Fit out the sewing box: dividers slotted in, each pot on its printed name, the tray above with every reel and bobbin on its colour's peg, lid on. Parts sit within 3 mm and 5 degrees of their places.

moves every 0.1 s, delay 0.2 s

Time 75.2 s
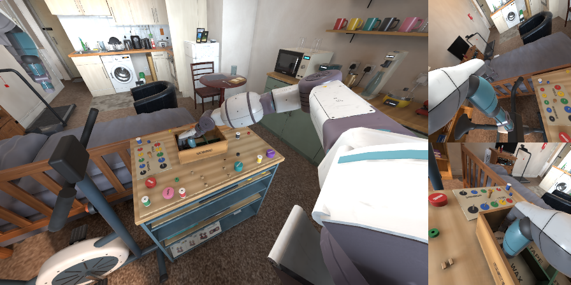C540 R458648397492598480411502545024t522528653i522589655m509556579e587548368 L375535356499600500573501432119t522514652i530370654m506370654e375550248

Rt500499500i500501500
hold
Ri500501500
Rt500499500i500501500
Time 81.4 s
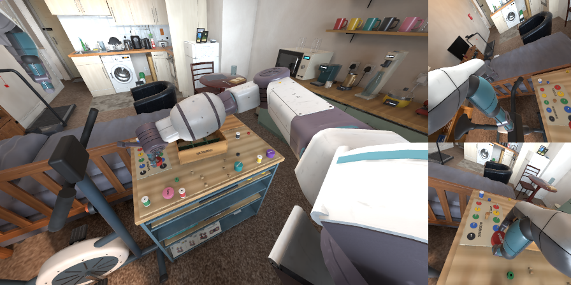C540 R428628369480598498490500599025t522527653i523589655m509555580e549547375 L375535356499600500573501432119t522514652i530370654m506370654e375550248

R521488548500516501500e514497498
R521493549500516501500e513498498
R522499549501516501500e510500499
R522505548501515501500e507503499
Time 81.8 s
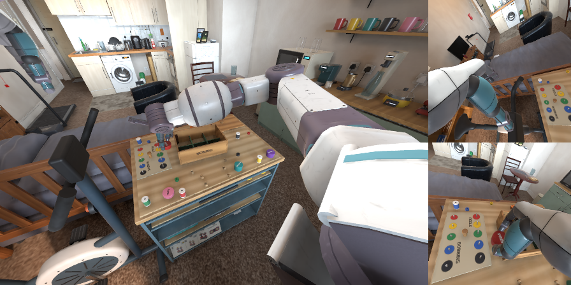C540 R437620389478598502514501599026t522527653i523589655m509556579e558544375 L375535356499600500573501432119t522514652i530370654m506370654e375550248

R520506546501514501500e506504499
R517504541501513501500e501502500
R514508527501509500500e501504500
R507503516501505500500
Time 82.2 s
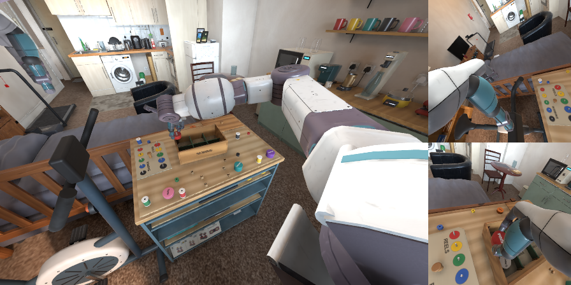C540 R446620410477597507535501594026t522527653i523590655m509556578e562545374 L375535356499600501573501432119t522514652i530370654m506370654e375550248

R502499508501503500500
R502503503
hold
hold
